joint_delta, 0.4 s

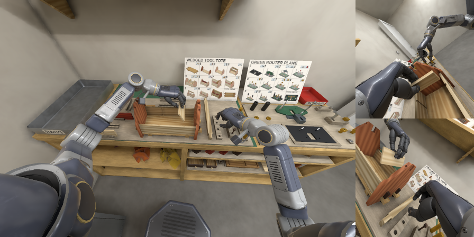R joints 61 32 -65 112 48 -60 -15, 523 -141 158, 38 22 -90, 74 51 44, 11, tips 15 29 124, 15 66 125, 7 43 74, -10 40 66, -21 39 59. L joints 38 65 -62 71 112 -70 -64, 559 67 203, 9 -46 -88, -10 88 -47, 3, tips 15 -38 124, 23 -56 125, 7 -56 125, -10 -43 56, -22 -42 51. Torso joints 622. Base. Head 9 49. Camera 112 11 621, 65 10 -75, 15 -99 0

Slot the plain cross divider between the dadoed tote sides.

R501499499500501501498501t500500500i499500500m500500500l500500500 L492479484482501511461497t502484494i498509496m499509496r500500500l501501501 B500500500
